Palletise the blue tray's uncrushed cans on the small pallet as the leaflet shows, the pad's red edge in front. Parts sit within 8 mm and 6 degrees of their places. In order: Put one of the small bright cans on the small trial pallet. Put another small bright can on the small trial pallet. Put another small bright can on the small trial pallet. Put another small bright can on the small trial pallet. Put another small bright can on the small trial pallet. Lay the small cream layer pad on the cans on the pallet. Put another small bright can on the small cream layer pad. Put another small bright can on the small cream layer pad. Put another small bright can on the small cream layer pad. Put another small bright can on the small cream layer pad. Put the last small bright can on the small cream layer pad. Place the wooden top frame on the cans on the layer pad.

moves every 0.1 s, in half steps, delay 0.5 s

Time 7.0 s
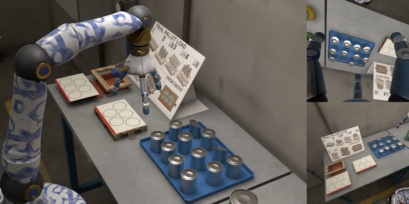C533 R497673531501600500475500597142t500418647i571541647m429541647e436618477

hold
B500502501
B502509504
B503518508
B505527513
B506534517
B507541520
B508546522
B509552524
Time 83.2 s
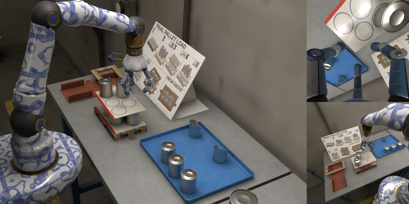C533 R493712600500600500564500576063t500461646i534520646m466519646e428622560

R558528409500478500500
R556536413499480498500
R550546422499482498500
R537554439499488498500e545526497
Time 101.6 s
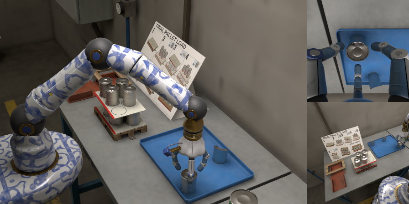C533 R538740517500600500504500600067t500458646i535521646m464521647e468643540

hold
Rt500505500i496497500m505497500
Rt500511500i491495500m509495500
Rt500507499i491494498m510494498
Rt500501500i499500500m501499500
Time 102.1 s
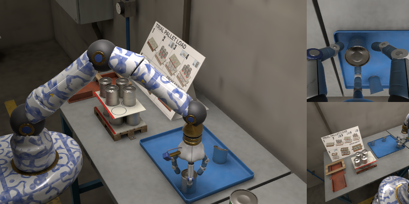C533 R538742517500600500504500600067t500458646i536521646m464521647e469644540

Rt500503499i496498499m504497499
Rt500517495i481490493m519489492
Rt500529489i467481483m534481482
Rt500532486i463478477m538478476
R500484500t500530486i465479478m536479477
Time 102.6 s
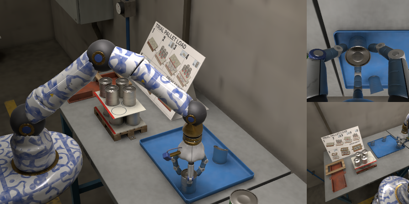C533 R538742517500600500504500600054t500464646i530517646m470517646e469644540

R500458500t500528488i467480481m534480480
R499428498t500526489i469482483m532481482
R499406498t500525490i470482484m530482483
R493402507t500524490i471483485m529482484
R483412524t500523491m529483485
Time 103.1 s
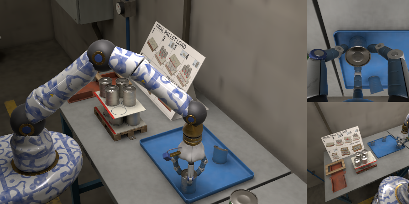C533 R538742517500600500504500600048t500468646i528516645m473516646e469644540

R467430543
R449450563i472483486e442458529
R437468580
R433482588
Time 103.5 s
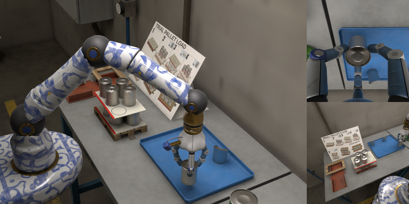C533 R538726517500600500504500600048t500468646i528517646m473516646e463638539

R431490586
R431492586t500522491m528483486
R430492587
R431492589
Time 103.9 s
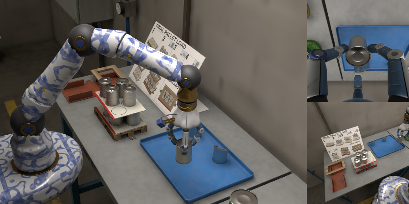C533 R530713527500600500504500600049t500468646i528517646m473516646e450629544

R431492589
R430492587
R431492586
R431492586
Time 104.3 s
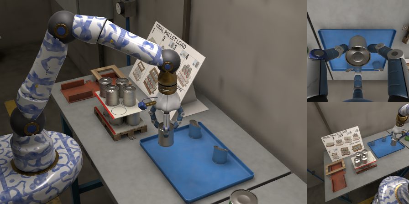C533 R515711546501600500504500600049t500467646i528516646m473516646e436622547

R430492587
R431492589
R433496585
R436504583
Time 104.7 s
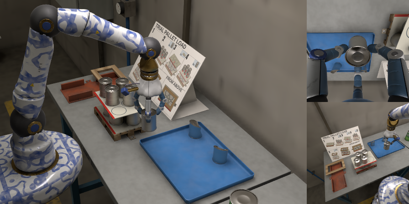C533 R501709564501600500504500600049t500467646i528516646m473516646e425618545

R444518570
R461534548
R480540527500500500500
R493534510
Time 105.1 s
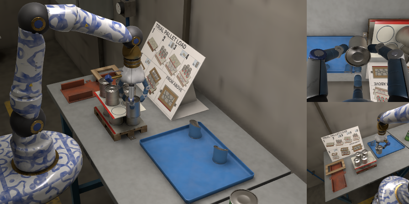C533 R486708583500600500504500600049t500467646i528516646m472516646e419617545

R497522502
hold
hold
R502500499
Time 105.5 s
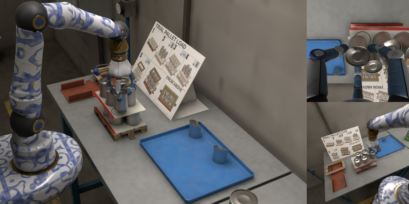C533 R476713596500600500504500600049t500467646i528516646m472516646e419618548

hold
Rt500512496i485491494m515491494
R500500500t500499500i499500500m501500500
Ri501500500m499500500
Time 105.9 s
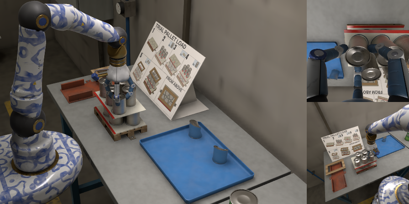C533 R475717597500600500504500600049t500467646i528516646m473516646e420618549

Rt500499500i501501500m499501500
Rt500499500i501501500m499501500
Rt500498500i502501500m498501500
Rt500497500i503502500m497502500
Ri503502500m498501500
Rt500499500
hold
R500486500i501501500
R500462500
R498448511m499501500
R495446531500498500500t500499500m498501500
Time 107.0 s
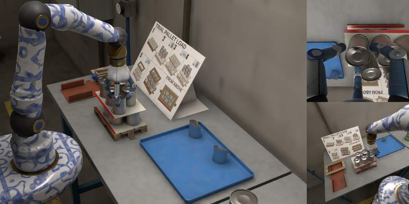C533 R475717597500600500504500600059t500462646i533519646m468519646e420618549

R494458556498494501500
R489472581498490501500
R488486597500486500500
R486496604503484500500e515520563
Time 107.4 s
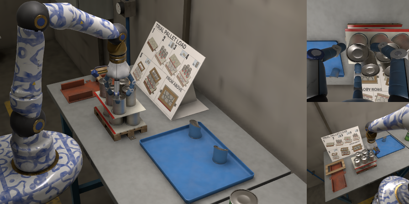C533 R475711597500600500504500600060t500462646i534520646m468519646e418617547

R486504604503484500500t500499501i501500501
R486512604502482499500
R486520601502480499500
R483528600503480500500
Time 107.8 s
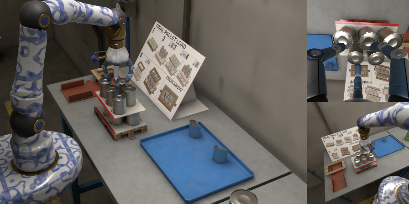C533 R473704613500600499498501600062t500461646i534520646m466519646e421619555

R485534599503480500500
R487540598502478499500
R487544595502478499500
R487546595503480500500
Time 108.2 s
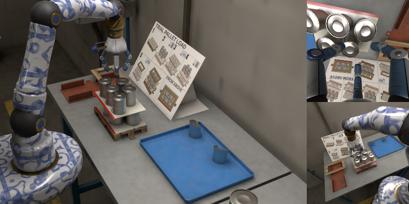C533 R470706635500600499484501599063t500460647i535520647m466520646e425626570

R488548593503482500500
R489554591502482499500
R489560584502484499500
R491568573503486500500
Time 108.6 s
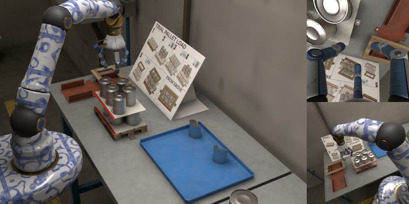C533 R466714655500600499470501595063t500460647i535520647m466520646e429637585

R494570553503490500500
R498564531
R500544514
R501520504
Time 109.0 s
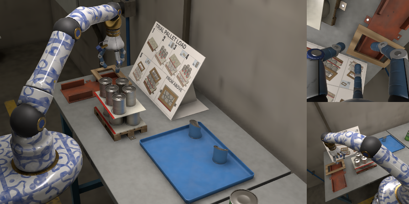C533 R464725674500600499458501591063t500460647i535520647m466520646e432655600

R501504502502498499500
R500500500
hold
Rt500478500i519511500m481511500
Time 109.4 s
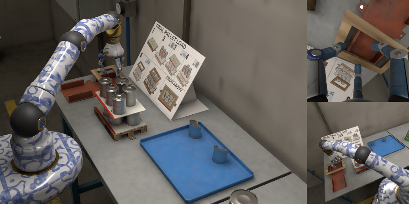C533 R463738682500600499454500589063t500460647i535520647m466520646e434668607

Rt500481501m482510501
Rt500481500i520511499m480511499
Rt500488500i517510497m483510498
Rt500490500i514508498m486508498
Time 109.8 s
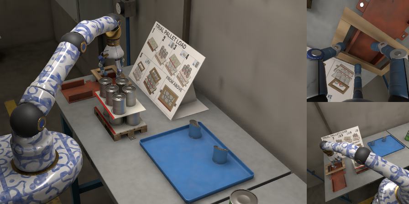C533 R463738682500600500453500588063t500460647i535520647m466520646e433668607

Rt500491500i511506498m489506498
Rt500492500i508505499m492505499
Rt500492499i507504499m493504499
Rt500492499i506504499m494504499
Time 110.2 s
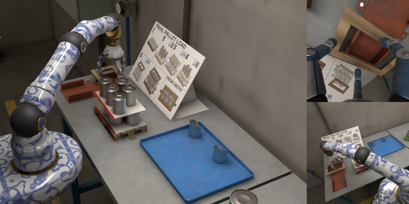C533 R463738682500600500453500588110t500438648i556532647m445531646e433668607

Rt500492499i506504499m494504499
Rt500492498i506504498m494504499
Rt500491497i506504498m494503498
Rt500493497i506504497m494503498
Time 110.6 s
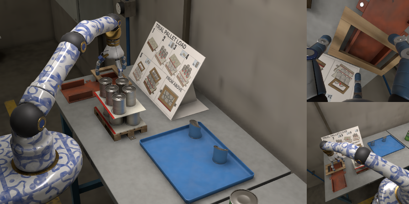C533 R463738682500600500453500588137t500427648i568539645m433539645e433668607

R498510497i503502499m496502499
R497528492i503501499m497502499
R497542492t500499500i502501499m497502499
R499544496
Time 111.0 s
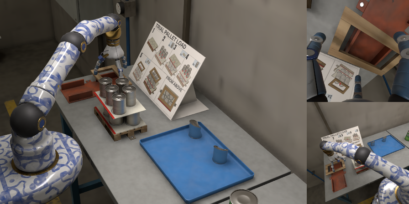C533 R463738682500600500453500588142t500417646i576544643m425543643e433668607

R499534498
R499514498
R499504498
hold
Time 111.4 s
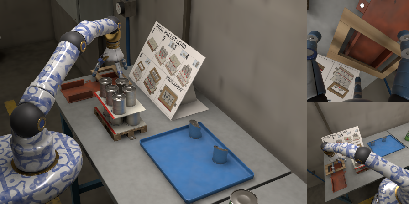C533 R462744681500600500453500588142t500412643i580546641m421546642e433667607

hold
Ri491494505m508496504
Ri492495505m506497503
Ri492495504m505497503
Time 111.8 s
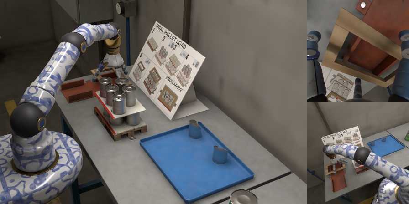C533 R462748681500600500453500588142t500412644i581547641m419547641e433668607

Ri495497502m504497502
hold
Ri497498501
Ri496498501m503499501
Rm503499501
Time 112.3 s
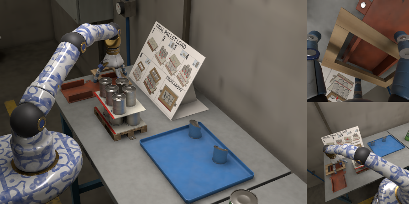C533 R462748681500600500453500588142t500412644i574542645m424544644e433668607

Ri496499501
Ri496499501m502499500
Ri495499501
Ri496499501
R500496500
R500484500m503500501
R500472500
R500460500
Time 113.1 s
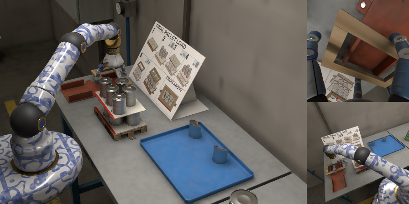C533 R462748681500600500453500588142t500412644i568539646m428541645e433668607

R500452500
R502450499
R502456499
R500472500
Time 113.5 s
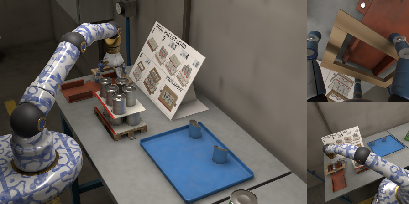C533 R462745681500600500453500588142t500412644i568539646m427541645e433667607

hold
hold
hold
R501474494
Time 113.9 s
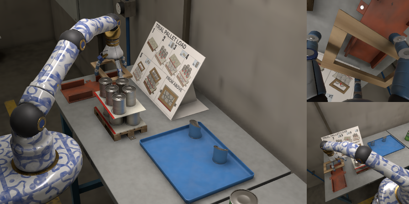C533 R462736681500600500453500588142t500412644i568539646m427541645e433664606

R503446488
R503422480
R504408475
R506406467
R509414454
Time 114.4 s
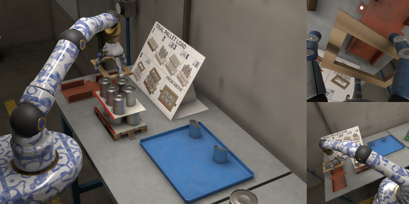C533 R462734681500600500453500588142t500412644i568539646m427541645e433663605

R513434439500502500500
R515456425e487426441
R518476408e481424430
R518490398e485428424
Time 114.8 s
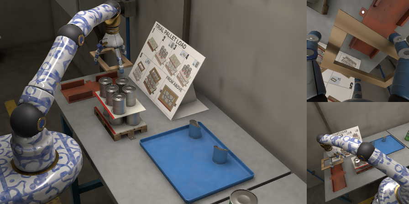C533 R463717677500600500453500588142t500412644i568539646m427541645e433655600

R521498392e487436421
R521498392e485446424
R521498392498502501500
R521498392
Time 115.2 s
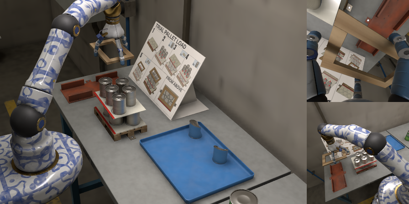C533 R466705663500600501454499589142t500412644i568539646m427541645e430639587

R521498392
R521500396
R519504403
R517510414
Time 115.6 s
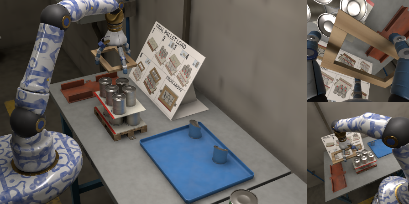C533 R470705641500600501454499589142t500412644i568539646m427541645e427626570

R511518440
R508524463
R504518482
hold
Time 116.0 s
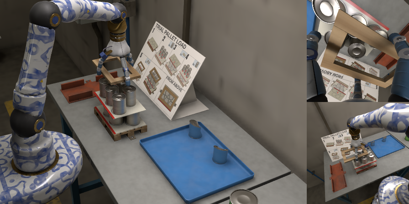C533 R475705618500600501455499589142t500412644i568539646m427541645e423620556

hold
hold
R504510502
R504522502
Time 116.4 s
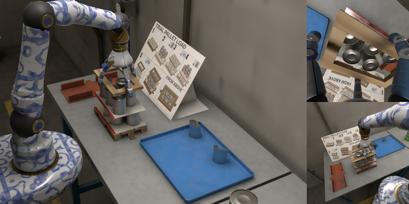C533 R477709606500600500454500589142t500412644i568539646m427541645e422619553

R504524502500498500500
R500518500
R500510500
hold
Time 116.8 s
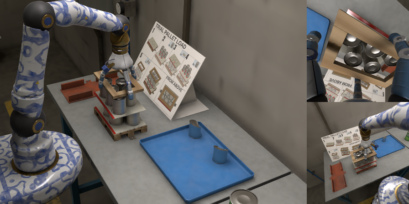C533 R477710606500600500455500589142t500412644i568539646m427541645e422619553

hold
hold
Ri508505496m491505495
Ri510506495m490506494
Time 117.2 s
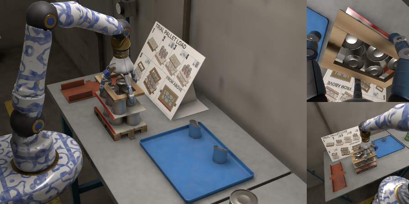C533 R478714606500600500454500589142t500412644i568539646m427541645e424620554

Ri510506495m490506494
hold
Ri502501500m499501500
Rm501500502
Ri500500501m502499502
Ri502501499
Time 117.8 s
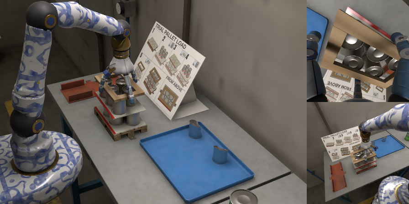C533 R478714606500600500454500589142t500412644i575543643m420545641e424620554

Ri503502499
hold
hold
R500474500
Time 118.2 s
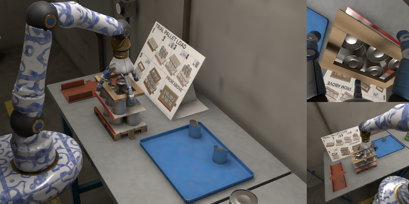C533 R478714606500600500454500589142t500412644i579545642m418547640e424620554

R499444498
R495428489
R492426479
R481432457
R471440435
R463452418
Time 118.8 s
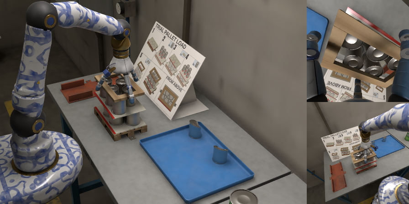C533 R478711607500600500454500589142t500412644i582547641m419547641e422619553

R461462415
R466472426
R472478441
R486488466
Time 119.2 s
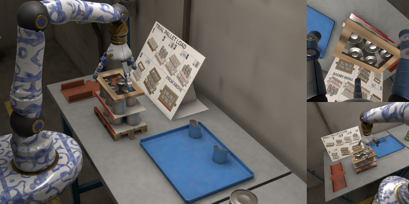C533 R475696600501600500454500589142t500412644i582547641m419547641e415616543

R495496486
hold
hold
hold
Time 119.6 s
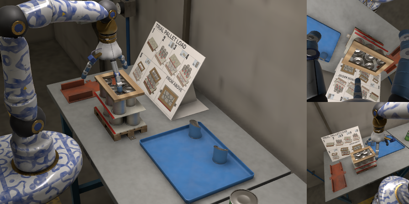C533 R467688583501600501454500589142t500412644i582547641m419547641e404615530

hold
hold
hold
hold
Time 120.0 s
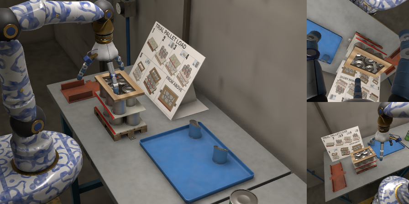C533 R466687580500600500454500589142t500412644i582547641m419547641e403616529

hold
hold
hold
hold
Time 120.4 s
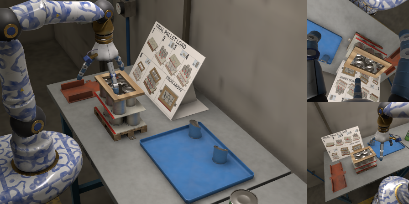C533 R466687580500600500454500589142t500412644i582547641m419547641e403616529

hold
hold
hold
hold
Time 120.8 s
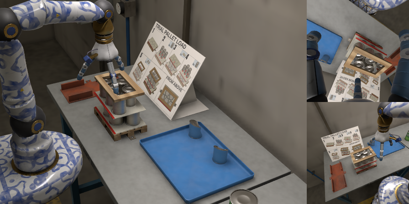C533 R466687580500600500454500589142t500412644i582547641m419547641e404616529

done
